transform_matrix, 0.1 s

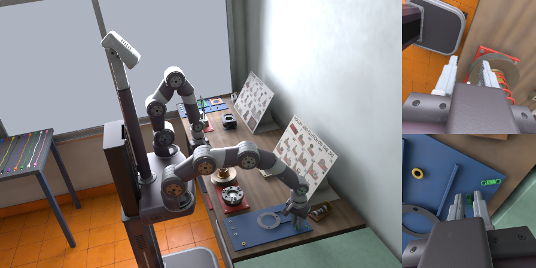R 552 -290 28, -1 0 -100, 60 -80 0, 19. L 233 188 130, 1 0 -100, 99 17 1, 39. Base. Camera 43 -1240 1188, 12 84 -53, 97 -21 -11
right matrix: 0.801 0.599 -0.008 0.552 0.599 -0.801 -0.003 -0.290 -0.008 -0.003 -1.000 0.028; gripper: 0.019
left matrix: -0.167 0.986 0.006 0.233 0.986 0.167 -0.004 0.188 -0.005 0.005 -1.000 0.130; gripper: 0.039
base: 0.000 0.000 0.000

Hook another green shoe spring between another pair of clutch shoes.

right matrix: 0.798 0.603 -0.002 0.551 0.603 -0.798 -0.003 -0.291 -0.003 0.001 -1.000 0.021
left matrix: -0.167 0.986 0.007 0.233 0.986 0.167 -0.005 0.188 -0.006 0.006 -1.000 0.130
